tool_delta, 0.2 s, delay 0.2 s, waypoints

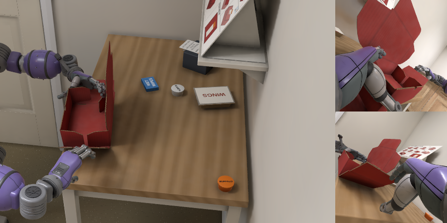R -215 1034 1017, 34 69 63, 33 -72 61, 65, tips 16 7 125, 21 87 126, 4 87 125, -13 87 122. L -268 1047 1368, -13 20 -97, -94 30 18, 96, tips 15 36 106, 21 -130 107, 5 -131 108, -7 -130 104. Base. Camera 1892, 3 63 78, 100 -4 0

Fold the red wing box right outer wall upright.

R499500502500500500500t500500500i500500500m500501500r500500500 L489502502499502492500t501500500i500500501m499500499r477508504 B500500500
